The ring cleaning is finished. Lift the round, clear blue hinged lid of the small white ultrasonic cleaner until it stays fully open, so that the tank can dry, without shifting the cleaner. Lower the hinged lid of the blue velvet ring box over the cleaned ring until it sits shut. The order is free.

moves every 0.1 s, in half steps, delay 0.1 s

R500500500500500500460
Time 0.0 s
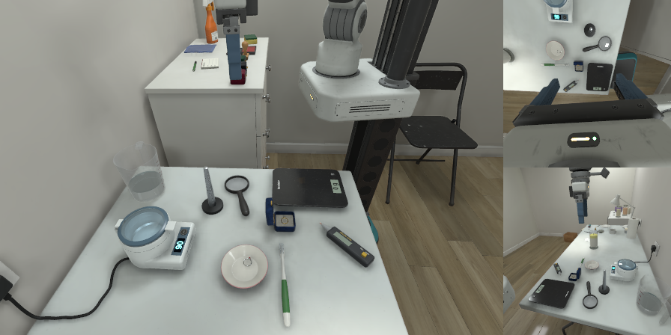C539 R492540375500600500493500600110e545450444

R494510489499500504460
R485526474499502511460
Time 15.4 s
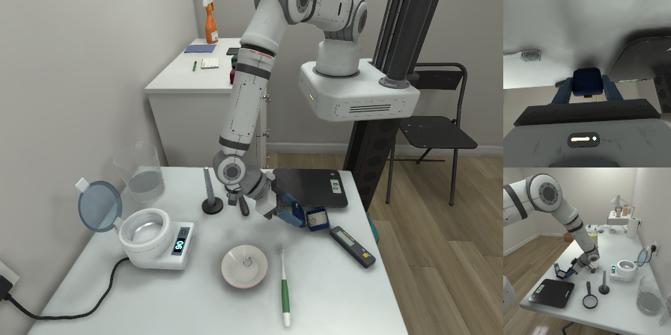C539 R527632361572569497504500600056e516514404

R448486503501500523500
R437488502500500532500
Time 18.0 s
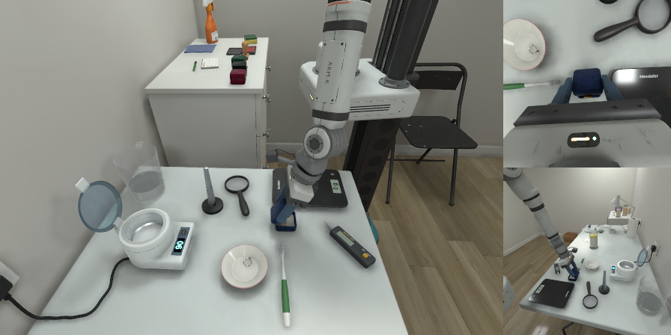C539 R516629361460592501504500600056e549490398

R508506497503500539500
R508506497500500538500
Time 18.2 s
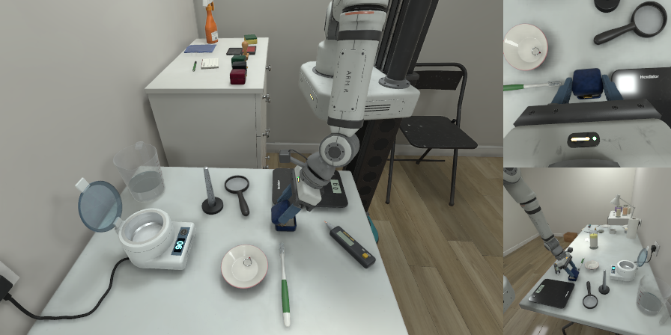C539 R517630361448585502504500600056e554492395

R508508499500500538500
R508510499500500530500
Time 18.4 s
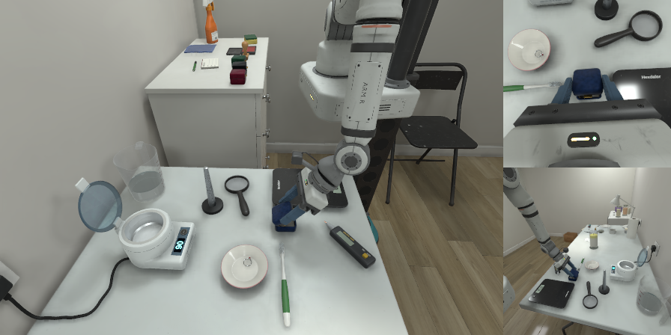C539 R517630361440580502504500600056e558496393

R510512499501500516500
R508518499
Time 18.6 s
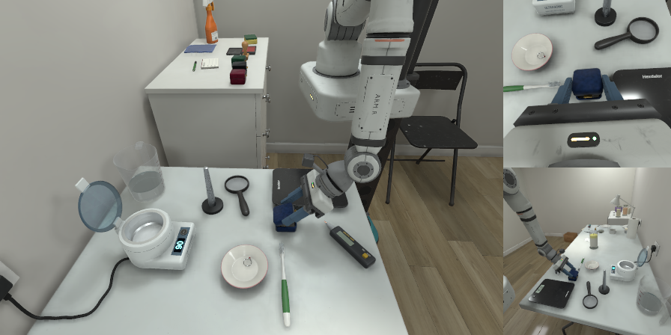C539 R518631361431572502504500600056e563501390

R508522499
R505524502
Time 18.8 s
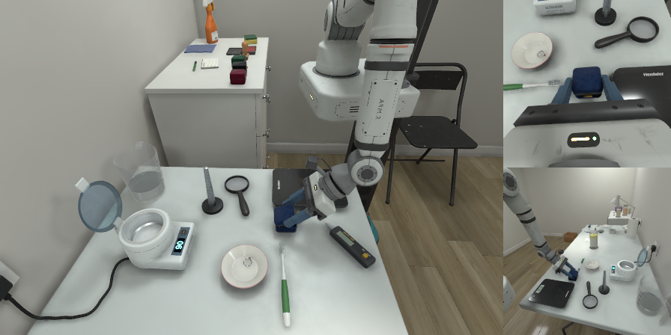C539 R520633361429570503504500600056e564503389

R503518501
R503512501
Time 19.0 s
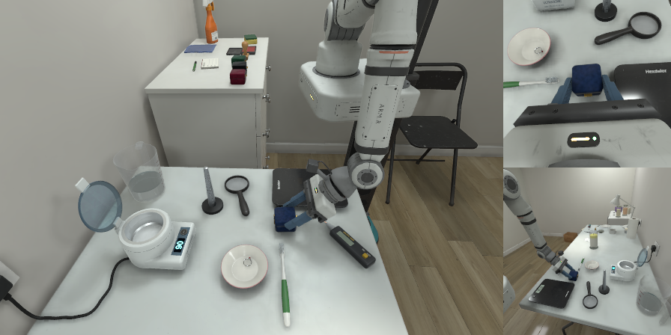C539 R520635361429570503504500600056e565505388

hold
hold
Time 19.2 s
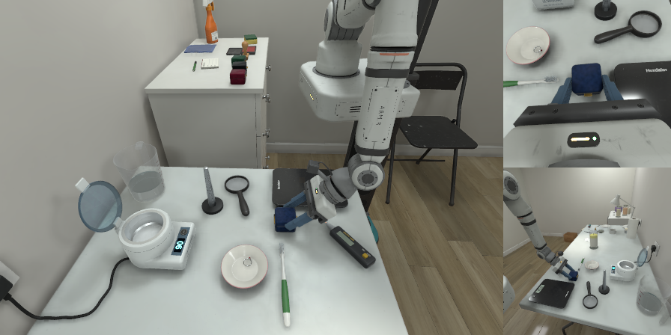C539 R520635361429570503504500600056e565505388

R498506501499500498514
hold
hold
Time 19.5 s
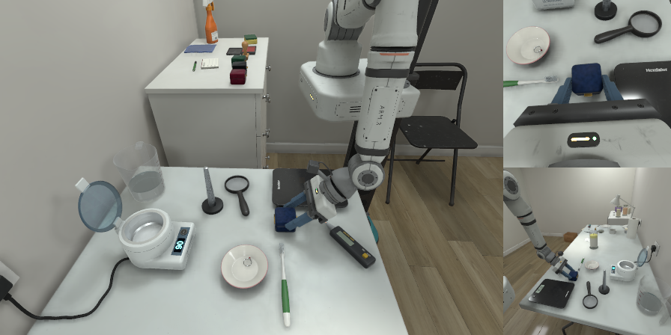C539 R520635361429570503504500600057e565505388

R498504501
hold
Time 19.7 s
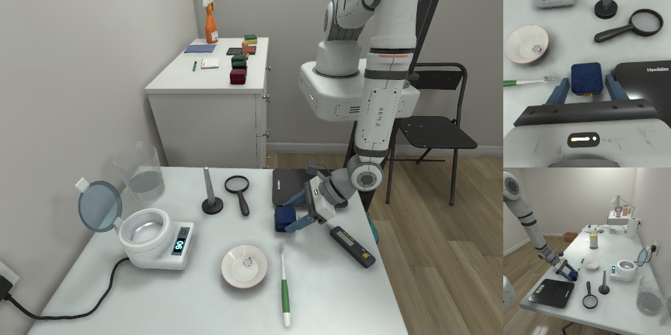C539 R520636361429570503504500600070e565506388

hold
R504490499
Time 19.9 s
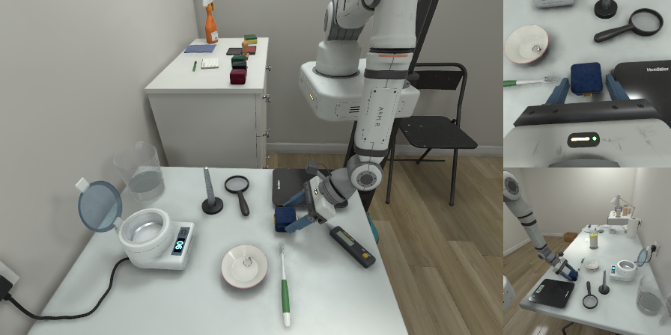C539 R520636361429571503504500600070e565506388

R508472499
R519448500
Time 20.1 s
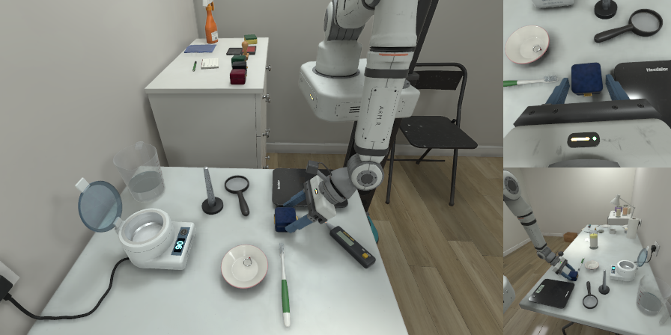C539 R521635361429571503504500600070e565505388

R525428500
R527426499
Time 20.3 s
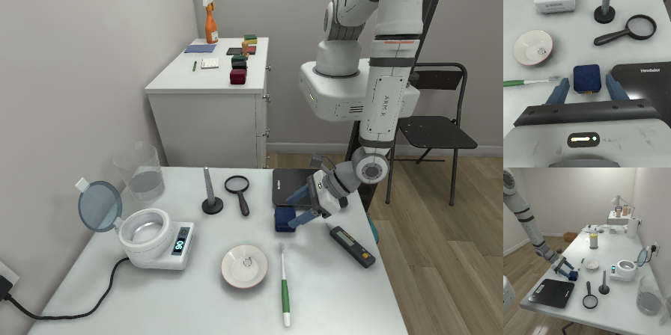C539 R523629361429571502504500600070e566501389

R521438499
R513460500
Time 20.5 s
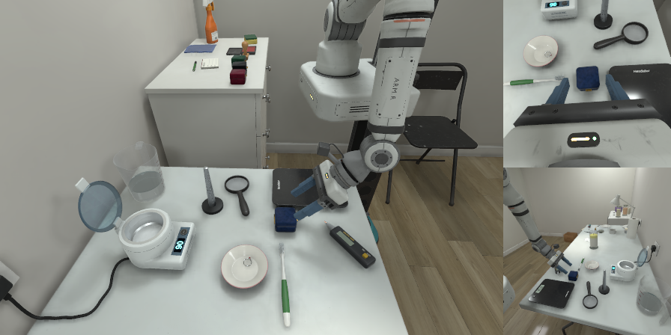C539 R525622361429571502503500600070e568494392

hold
hold
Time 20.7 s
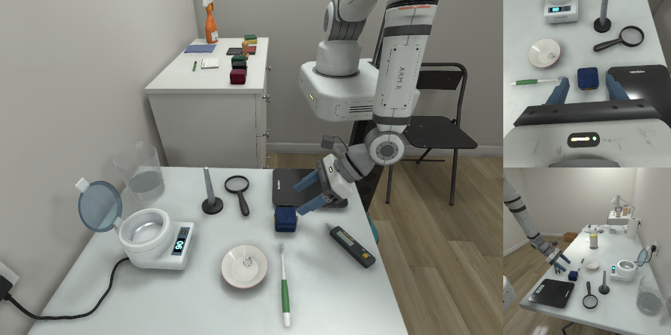C539 R527618361429571502503500600070e570490394

hold
hold
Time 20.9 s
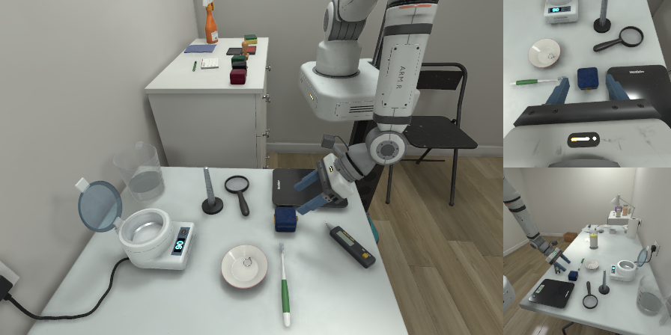C539 R527618361429571502504500600070e570490394

hold
hold
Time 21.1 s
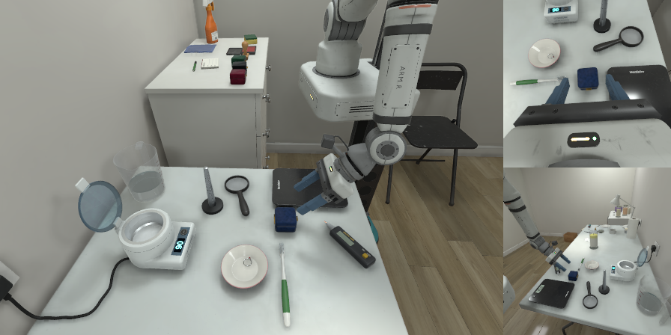C539 R527618361429571503504500600070e570490394

hold
hold
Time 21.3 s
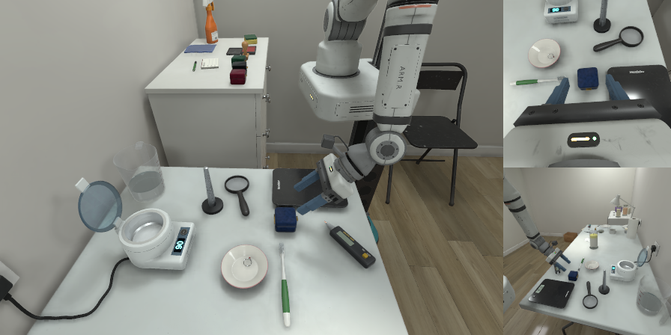C539 R527618361429571503504500600070e570490394

hold
hold
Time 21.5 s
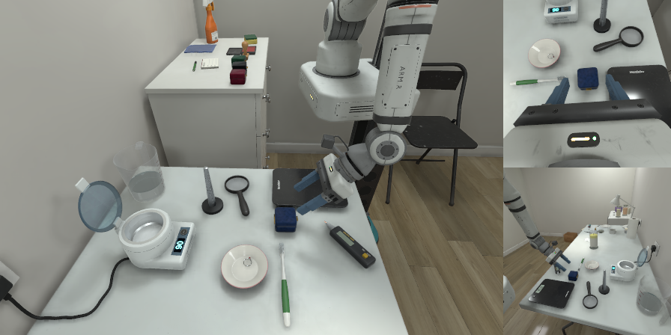C539 R527618361429571503504500600070e570490394

done
